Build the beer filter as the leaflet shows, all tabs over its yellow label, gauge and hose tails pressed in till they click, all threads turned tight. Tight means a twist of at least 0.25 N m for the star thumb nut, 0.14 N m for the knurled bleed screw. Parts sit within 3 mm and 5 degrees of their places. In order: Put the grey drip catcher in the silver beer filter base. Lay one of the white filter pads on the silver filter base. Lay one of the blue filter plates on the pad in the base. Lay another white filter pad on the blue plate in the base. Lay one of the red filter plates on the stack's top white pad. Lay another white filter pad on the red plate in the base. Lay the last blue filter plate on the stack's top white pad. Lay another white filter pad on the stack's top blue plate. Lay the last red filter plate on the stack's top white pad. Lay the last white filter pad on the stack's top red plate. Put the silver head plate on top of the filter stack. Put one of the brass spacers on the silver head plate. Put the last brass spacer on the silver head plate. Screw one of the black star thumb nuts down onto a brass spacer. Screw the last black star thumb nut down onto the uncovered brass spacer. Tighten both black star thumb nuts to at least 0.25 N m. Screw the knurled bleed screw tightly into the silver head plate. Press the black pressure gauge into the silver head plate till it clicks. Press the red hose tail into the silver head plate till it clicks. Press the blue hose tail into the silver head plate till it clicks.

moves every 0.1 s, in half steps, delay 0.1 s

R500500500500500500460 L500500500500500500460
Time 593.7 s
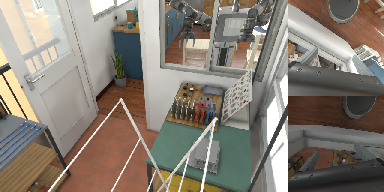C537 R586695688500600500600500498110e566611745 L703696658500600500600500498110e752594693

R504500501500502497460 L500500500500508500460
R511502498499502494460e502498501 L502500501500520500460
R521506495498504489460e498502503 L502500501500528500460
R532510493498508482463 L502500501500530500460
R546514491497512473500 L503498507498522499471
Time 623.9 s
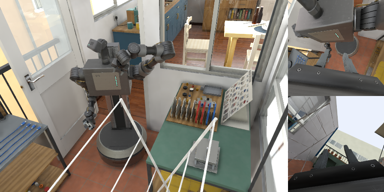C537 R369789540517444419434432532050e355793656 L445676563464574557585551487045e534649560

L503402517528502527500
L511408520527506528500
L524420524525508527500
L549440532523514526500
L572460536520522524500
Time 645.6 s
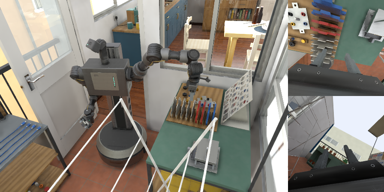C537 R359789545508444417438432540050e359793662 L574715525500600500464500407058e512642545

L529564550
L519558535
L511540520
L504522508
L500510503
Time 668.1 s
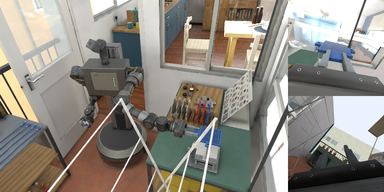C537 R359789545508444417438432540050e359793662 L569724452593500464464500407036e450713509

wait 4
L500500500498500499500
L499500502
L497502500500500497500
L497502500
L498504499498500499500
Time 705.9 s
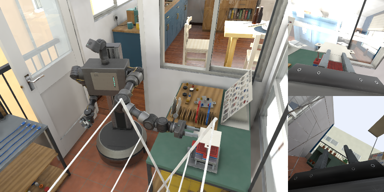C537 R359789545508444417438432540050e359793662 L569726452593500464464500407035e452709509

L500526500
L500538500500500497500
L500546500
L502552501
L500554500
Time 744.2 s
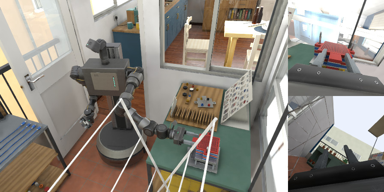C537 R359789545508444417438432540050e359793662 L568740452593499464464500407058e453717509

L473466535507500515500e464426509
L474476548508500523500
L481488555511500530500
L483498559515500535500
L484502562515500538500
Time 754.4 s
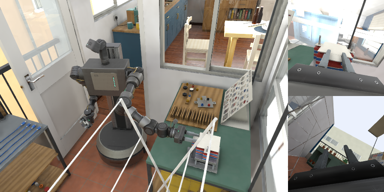C537 R359789545508444417438432540050e359793662 L569738452593499464464500407035e455715508

L499506502
hold
hold
L500502500502500501523
hold
hold
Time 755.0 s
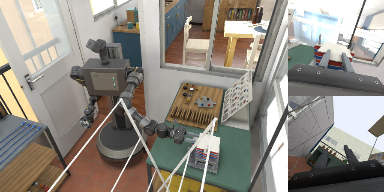C537 R359789545508444417438432540050e359793662 L569739452593500464464500407049e455715508

hold
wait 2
L496494502
L489488505
L478478514
L470466525501500506500
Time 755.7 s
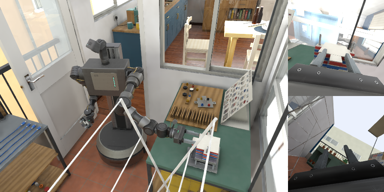C537 R359789545508444417438432540050e359793662 L567737453593500464464501407058e451713509

L472456539505500513500
L482452553508498523500
L494450564511498530500
L502452570513500534500e499370526
L506452572515500535500e515358535
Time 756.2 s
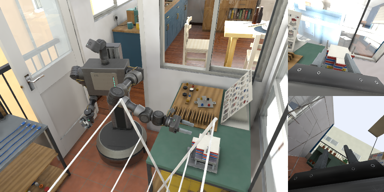C537 R359789545508444417438432540050e359793662 L562726464592516465464500407058e444694513

L506452572514500536500e526362543
L505454569514498536500e534372549
L506460565514498536500
L503470551514500536500
L500484539515500538500
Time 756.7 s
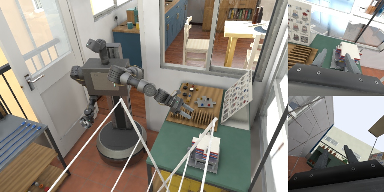C537 R359789545508444417438432540050e359793662 L564713484580551469464500407058e453654527

L498490528515500538500
L497498522515500535500
L496502517515500535500
L494502515514500536500
L494502515514500536500
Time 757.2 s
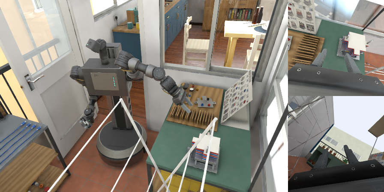C537 R359789545508444417438432540050e359793662 L562712491558579478464501407058e468641535

L494502515514500536500
L494500515514498536500
L493500517513498534500
L491500516513500534500
L491498516514500536500
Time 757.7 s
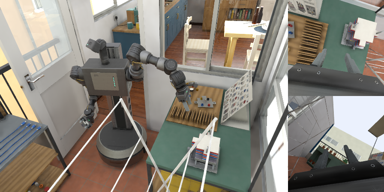C537 R359789545508444417438432540050e359793662 L561712495532594488464500407058e483636541

L494498515512500535500
L495500514511500530500
L494498508508500523500
L495498504505500513500
L498498503504500508500
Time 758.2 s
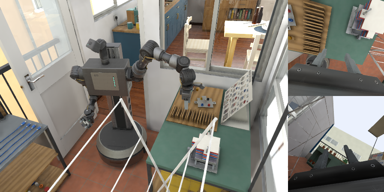C537 R359789545508444417438432540050e359793662 L559712499503600499464500407058e506636548

L498500503502500504500
hold
hold
hold
R500496500 L500494500
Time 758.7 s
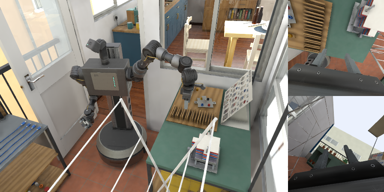C537 R359789545508444417438432540050e359793662 L559712499500600500464500407058e507637549

R500484500e500484500 L500482500e504482505
R500466500e500466500 L500466500e502464504
R499452502e502456501 L500452500e502454504
R499450502e503456502 L500450500e502456504
R500452500e502458501 L500452500e502458501
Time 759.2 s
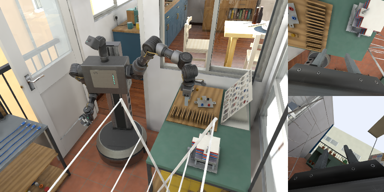C537 R359781545508444417438432540050e359787663 L559703499500600500464500407058e507630550

R500458500e500460500 L500458500e500460500
R500462500e498460499 L500460500e500460500
R500470500e497462498 L499470502e501462496
Re496474495 L499486502e499476494
Le501492496
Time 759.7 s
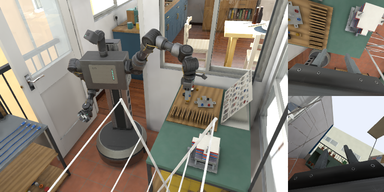C537 R359771545508444417438432540050e359775662 L559693499500600500464500407058e507618550

hold
hold
hold
hold
B505500504
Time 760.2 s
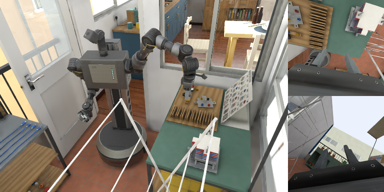C537 R359771545508444417438432540050e359775662 L559693499500600500464500407058e507618549

B514500511
R500500497 B525500521
B536501530
L501502496 B545502538
R502500497 B552502543
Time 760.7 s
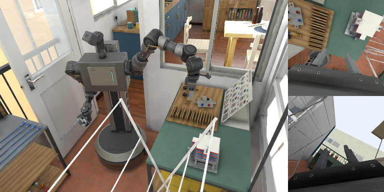C537 R364771529514444418435432535050e356775649 L566693498500600500471500404058e510618545

L503502500 B558502546
B564503551
B567503554
L503500500 B568503554
B566503553
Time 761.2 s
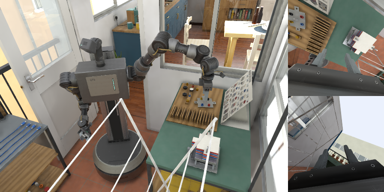C537 R384771484530445422430432521050e351775597 L588693494500600500491500400058e525618529

B564503552
B559503547
B552502541
B544502535
B535501528
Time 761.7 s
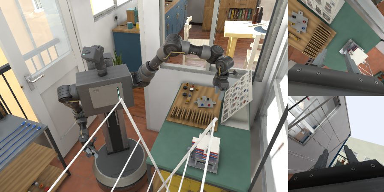C537 R405771453542445428427432510050e354775562 L606694495500600501507501400058e536618521

L498496503 B525501520
R498498503 L497498500 B514501510
R496498502 L497498500
hold
hold
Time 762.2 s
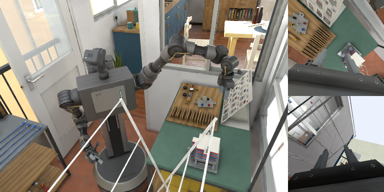C537 R413771443546444430427432506050e358775547 L611693496500600500512500401058e542618517

hold
hold
L500500503
L499500509500502500482
L499502526500508500500
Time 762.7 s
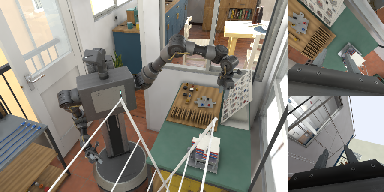C537 R413771444546444430427432506050e357775547 L611693497500600500512500401058e542618517

L499510546500512500500
L499520570500518500500
L501530589500524500500
L501538596500526500500
L500544600500526500500
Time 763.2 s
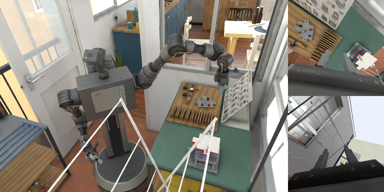C537 R413771444546444431427432506050e357775547 L611699514500600500496500400040e541617518

L500544600500526500500
L500544600500526500500
L500546600502528501500
L500546600502528501500
L500546600500526500500
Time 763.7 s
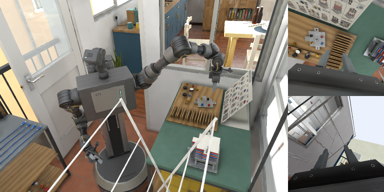C537 R413771444546444431427432506050e357775547 L611711541500600500470500405040e548622521

L500548600500526500500
L499552592500524500500e544532535
L500562583503522500500e544536535
L500576566503516500500e545544527
L499588550500510500500
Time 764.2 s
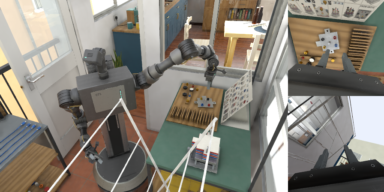C537 R413771444546444431427432506050e357775547 L611728567500600500449500414040e563633531

L499596536500506500500
L499598529501504498500
L499584522501502498500
L500566514500502500500
L500540507
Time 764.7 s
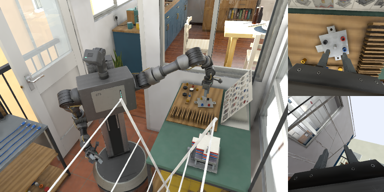C537 R413771444546444431427432506050e357775547 L611750574500600500446500416040e572646535

L499520504
L499508502
hold
hold
L500500500
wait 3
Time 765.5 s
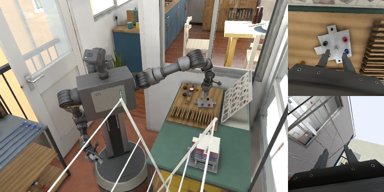C537 R413771444546444431427432506050e357775547 L611755575500600500446500416040e574650537

L498506499
L498514499
L500528500
L501540498
L502546501
L500542500
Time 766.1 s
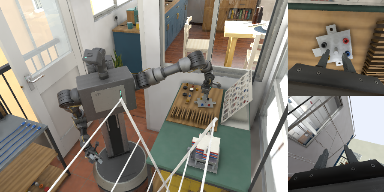C537 R413771444546444431427432506050e357775547 L611761575500600500446500416040e576654537

L500528500
L500516500
L500506500
hold
hold
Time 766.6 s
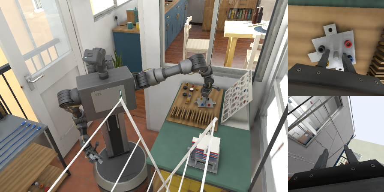C537 R413771444546444431427432506050e357775547 L611768575500600500446500416040e578658538

L500500500500500500460
hold
hold
hold
hold
hold
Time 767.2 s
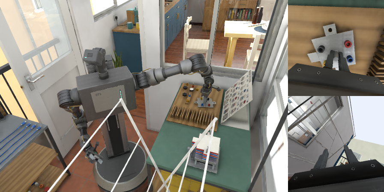C537 R413771444546444430427432506050e357775547 L611768575500600500446500416016e578658538

L498492499
L498484496
L496468485501496498500
L493450468501490498500
L488438448500484500500e469446464
L483436427500480500500e460440452
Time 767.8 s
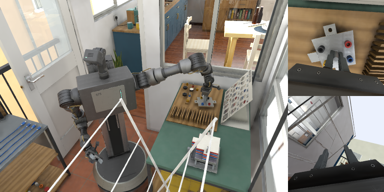C537 R413770444546444431427432506050e357775547 L610762572500600500449500414016e576654534

L480440413500476500500e454442441
L477442403500472500500e449446437
L477444403500472500500e446450440
L477444403500472500500e445452447
L477446403500472500500e441454451
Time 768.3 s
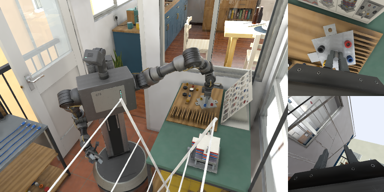C537 R413771444546444430427432506050e357775547 L605747549500600500470500405016e563639519

L477448403500470500500e442460457
L480448403500470500500e442464461
L478448402500470500500e443466467
L477450401500468500500e445468471
L478452402500468500500e448472476
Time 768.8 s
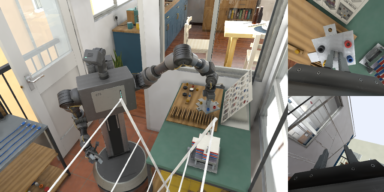C537 R413771444546444430427432506050e357775547 L599733520500600500501500400016e544626505

L478452402500468500500e452476481
L478452402498468499500e454478485
L478452402498468499500e461482490
L477456401500466500500e467486491
L476464398500468500500
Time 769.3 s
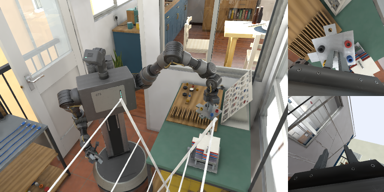C537 R413771444546444430427432506050e357775547 L594722496500600500529500404016e534621501

L477476396500470500500e483506476
L477490396500472500500e485522458
L476502395498474499500e487534445
L477510396497476500500e491542443
L477512401499476502500e498546447
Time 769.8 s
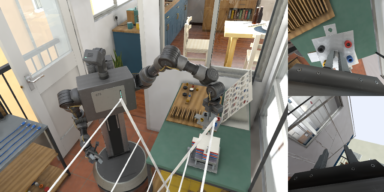C537 R413771444546445430427432506050e357775547 L587718464500600500556500417016e528627489

L481514416500478500500e501544457
L484516435500484500500e501538467
L492514460498490499500e503528478
L497510483e502516487
L500504497e501512491
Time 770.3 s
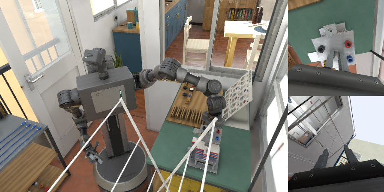C537 R413771444546445430427432506050e357775547 L584722447500600501568500427016e528636481

L499500502e502506494
Le501504496
hold
hold
hold
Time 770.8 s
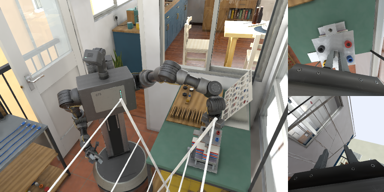C537 R413771444546444430427432506050e357775547 L583723446500600500568500427016e528638479

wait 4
L498494499
hold
hold
hold
L498498503
L498500503499498502500
